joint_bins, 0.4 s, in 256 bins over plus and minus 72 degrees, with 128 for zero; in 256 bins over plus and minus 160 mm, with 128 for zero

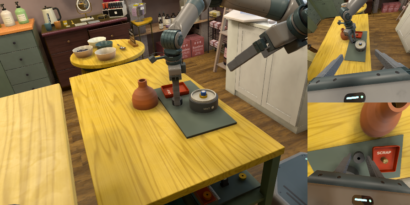R joints -63 143 46 83 116 -68 -123, 685 -333 35, 0 0 -100, -41 -91 0, 60. L joints 79 22 -39 104 -87 90 -4, 587 -28 283, 10 -74 -67, -99 -13 0, 128. Torso joints 592. Camera 1079 499 568, -28 -82 -51, -91 39 -12

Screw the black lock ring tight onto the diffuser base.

128 128 128 128 128 128 128 119 128 128 128 128 128 128 128 255 128
